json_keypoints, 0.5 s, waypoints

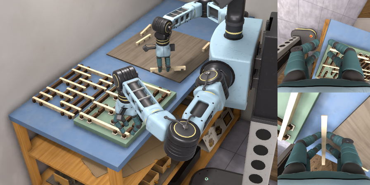R 380 -168 877, 0 -1 -100, 41 -91 0, 6, tips 18 -11 131, 19 12 131, -19 11 131, -19 -11 130. L 342 331 945, 1 -1 -100, 100 6 1, 20, tips 19 18 131, 19 -18 131, -19 -18 131, -19 18 131. Base. Camera -127 1309 1911, 32 -73 -60, -93 -36 -6
{"right": {"points": [379.9, -166.9, 996.6, 374.2, -155.8, 876.5, 384.8, -179.6, 876.6], "thumb": [18.5, -10.6, 130.6], "index": [18.6, 11.7, 130.9], "middle": [-18.6, 10.9, 130.7], "ring": [-18.6, -11.5, 130.5]}, "left": {"points": [341.5, 331.6, 1064.5, 362.2, 332.0, 944.7, 322.7, 329.8, 944.4], "thumb": [18.8, 18.0, 130.8], "index": [18.6, -17.7, 130.7], "middle": [-18.6, -18.0, 130.8], "ring": [-18.6, 17.7, 130.5]}, "base": [0.0, 0.0, 0.000]}

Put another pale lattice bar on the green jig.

{"right": {"points": [416.0, -25.1, 995.7, 416.0, -15.1, 875.7, 415.3, -35.1, 875.7], "thumb": [18.6, 1.8, 124.6], "index": [18.6, -7.3, 121.5], "middle": [-18.6, -6.9, 121.4], "ring": [-18.6, 5.5, 122.2]}, "left": {"points": [341.4, 332.2, 1064.3, 362.2, 332.5, 944.4, 322.6, 330.3, 944.1], "thumb": [18.9, 17.2, 130.7], "index": [18.6, -17.6, 130.6], "middle": [-18.6, -17.5, 130.8], "ring": [-18.6, 17.5, 130.5]}, "base": [0.0, 0.1, 0.000]}
